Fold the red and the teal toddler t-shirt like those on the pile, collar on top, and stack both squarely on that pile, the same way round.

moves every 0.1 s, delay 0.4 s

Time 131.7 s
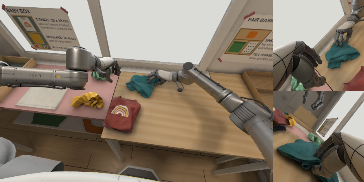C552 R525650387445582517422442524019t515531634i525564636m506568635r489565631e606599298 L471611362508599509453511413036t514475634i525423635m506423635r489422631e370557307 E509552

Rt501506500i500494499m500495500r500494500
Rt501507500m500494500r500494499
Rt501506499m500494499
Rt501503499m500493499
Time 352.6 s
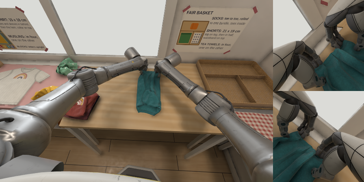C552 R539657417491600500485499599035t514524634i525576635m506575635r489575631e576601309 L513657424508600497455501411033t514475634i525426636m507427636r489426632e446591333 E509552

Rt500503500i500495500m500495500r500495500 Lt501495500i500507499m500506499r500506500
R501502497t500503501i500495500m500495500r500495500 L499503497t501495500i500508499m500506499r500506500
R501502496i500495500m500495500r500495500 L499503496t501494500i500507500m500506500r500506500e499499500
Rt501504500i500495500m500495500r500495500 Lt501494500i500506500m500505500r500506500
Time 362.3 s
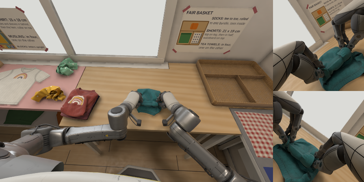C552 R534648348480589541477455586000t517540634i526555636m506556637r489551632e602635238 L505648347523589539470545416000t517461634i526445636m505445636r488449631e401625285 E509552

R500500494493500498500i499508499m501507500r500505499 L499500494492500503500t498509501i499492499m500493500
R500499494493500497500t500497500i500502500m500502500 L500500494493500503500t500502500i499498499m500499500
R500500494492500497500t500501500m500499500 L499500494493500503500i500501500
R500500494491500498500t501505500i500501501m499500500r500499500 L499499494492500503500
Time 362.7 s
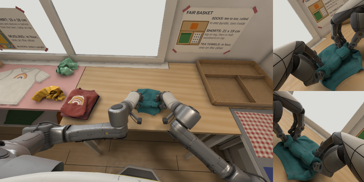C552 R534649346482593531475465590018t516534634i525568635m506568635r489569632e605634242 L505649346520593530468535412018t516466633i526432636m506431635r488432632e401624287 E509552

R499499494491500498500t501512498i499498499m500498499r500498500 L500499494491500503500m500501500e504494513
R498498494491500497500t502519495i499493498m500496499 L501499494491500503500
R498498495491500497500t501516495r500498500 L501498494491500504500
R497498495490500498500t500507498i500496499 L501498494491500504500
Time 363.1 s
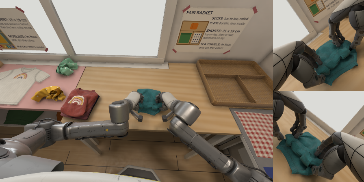C552 R534649343486597520474477594027t515529634i525573635m507572635r489572631e606632247 L504649343516597519467523408027t515471634i525428635m507427635r488428631e403623290 E509552

R497498495491500498500t499498501i500500501r500498500 L501498494491500503500
R497498495492500498500t498494502i500502501r500498500 L501498494492500503500
R498498494493500498500t498494502i500503501r500498500 L501498493494500503500
R498498493494500498500t499495502m500500501r500498500 L501499492495500502500
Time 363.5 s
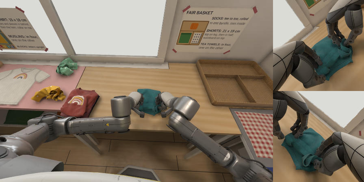C552 R534649340489599507474491596006t518546630i524567633m507569634r489569631e606630254 L504649340511599505467509406026t515470634i525428635m506428635r488428631e405621295 E509552

R498499493495500498500t499496502i501502501 L501499493495500502500
R498500493495500499500t499497501 L501499493496500502500
R498500493495500499500t499492501m500502500r500506500e501497507 L500499493496500502500
R498500493496500499500i500501500m500503500 L501500492496500501500
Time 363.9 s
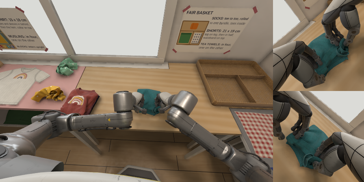C552 R533649338492600495474503596013t517540632i524569635m506569634r489567631e605629259 L505649337507600494467497406026t515470634i525428635m506428635r488428631e408620298 E509552

R498500492497500499500t499494500 L501500492497500501500
R498499491498500499500 L500500491497500501500
R498499491498500499500t500499500 L500500491
R499497494 L500497493
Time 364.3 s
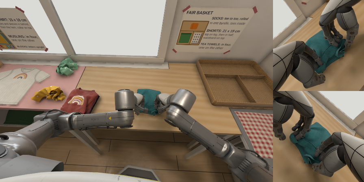C552 R532649335494599488474510596021t516534634i525571635m507570635r489569631e605628262 L505649334505599488467490406026t515470634i525428635m506428635r488428631e410620300 E509552

R500493497501500500500 L500492496501501500500e499496505
R501487498502500501500 L499486499502501499500
R501482498503499501500 L498482499503501499500
R502480498504499501500 L497480499503501499500
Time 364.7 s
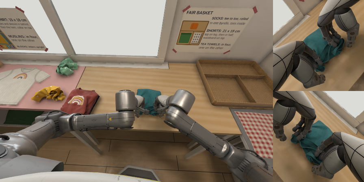C552 R531649331495599485474514596026t515530634i525572635m507572635r489572631e604628262 L505649330504599484467487407026t515470634i525428635m506428635r488428631e411621299 E509552

R503479498504500501500 L497479500504501499500
R505480502503500501500 L496480504504502499500
R508481508503499501500 L494481511503502499500
R512482516 L491483520502502499500
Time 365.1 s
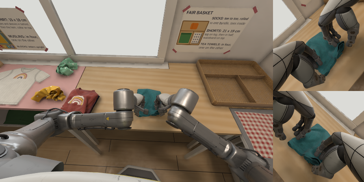C552 R532643331494599488473510596026t515530634i525572635m507572635r489572631e605627263 L504643330505599488465490407026t515470634i525428635m506428635r488428631e410620301 E509552

R515483522502499500500 L489483527502503499500
R516485526503500501500 L489484532502503499500e484479512
R517486527503500501500 L488486534502502499500e485479511
R516489523 L489489530502501499500e487483508
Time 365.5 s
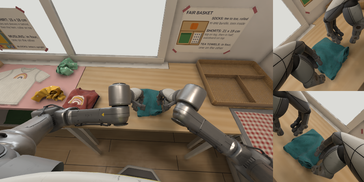C552 R535635334493600493472504596026t515530634i525572635m507572635r489572631e607625265 L502635334506600493463496407026t515470634i525428635m506428635r488428631e408617304 E509552

R513492518502500500500 L492492523502501499500
R507495510 L495495513
R503497503
L500499499
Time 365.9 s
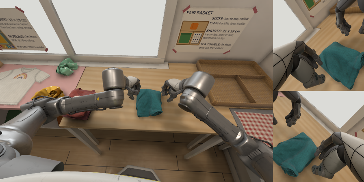C552 R542629345492600496472501596026t515530634i525572635m507572635r489572631e611620270 L497629348507600495459498409026t515470634i525428635m506428635r488428631e402608308 E509552

hold
hold
hold
R497501506t500497500i500503500m500503500r500503500 L503502503t499504500i500496500m500496500r500496500
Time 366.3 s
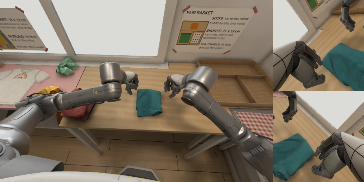C552 R545627349492600497472500596026t515530634i525572635m507572635r489572631e613617272 L495627353508600496459500409026t515470634i525428635m506428635r488428631e399605309 E509552

R493504513t499494500i500506500m500506500r500506500 L507505508t499507500i500493500m500492500r500492500
R490507521499500500500t499493500i500507500m500507500r500507500 L512508514499500500500t499507500i500493500
R488509526t499495500r500505500 L514510518
R488510528499501500500 L515512518499500501500
R488511526499501499500 L514513517499500501500
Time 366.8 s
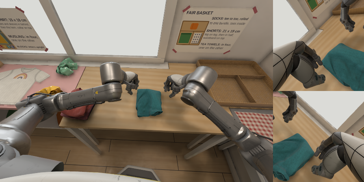C552 R544628351492600498472500596027t515529634i525572635m507573635r489573631e612618273 L496628354508600496459500409028t515471634i525427635m506427635r488427631e400605310 E509552

R490512521499501499500 L513514515
R491513516 L510515513500500500500
R492515512500500500500 L508515511500500500500
R493515510500500500500 L507515510500500500500
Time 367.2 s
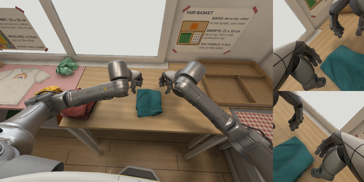C552 R539632361492600495472502596041t514522634i525579635m507579635r489580631e606617280 L502633361507600494459497409041t514478634i525420635m507420635r488420631e406606313 E509552

R495515507 L506515509500500500500
R496514505500500500500 L504514507500500500500
R498511502 L502510503500500500500
R499507500 L501507501
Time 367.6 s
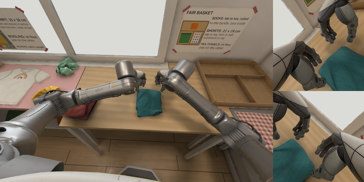C552 R535638369493600493473505596041t514522634i525579635m507579635r489580631e600616285 L506640368506600493459496409042t514478634i525420635m507420635r488420631e412607315 E509552

R500503499 L500504500
hold
L500499499500500500500
hold
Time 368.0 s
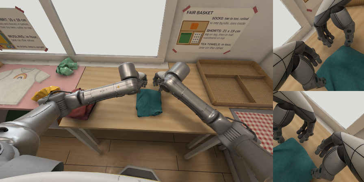C552 R533644372493599492473505596041t514522634i525579635m507579635r489580631e597617285 L508646371506599492458495409042t514478634i525420635m507420635r488420631e415609314 E509552

R500500499
R500502499 L500501499
R500504500 L500503499
R500506500 L500506499
R501508500 L500508500
